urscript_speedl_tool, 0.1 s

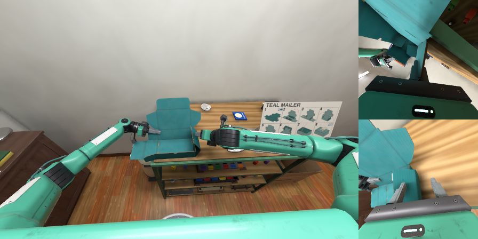R 133 531 405, -28 73 62, 95 32 5, 68. L -130 593 482, 97 22 -5, -5 41 91, 2. Base. Camera 661, 0 71 71, 100 0 0

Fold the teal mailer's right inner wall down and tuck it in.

speedl(in_tool([-0.016, -0.043, 0.008, 0.09, -0.19, 0.05]), a=5) # right
rq_move(97) # right
speedl(in_tool([0.003, -0.010, 0.004, -0.02, -0.01, 0.10]), a=5) # left
rq_move(255) # left
set_base([0.000, 0.000, 0.00])
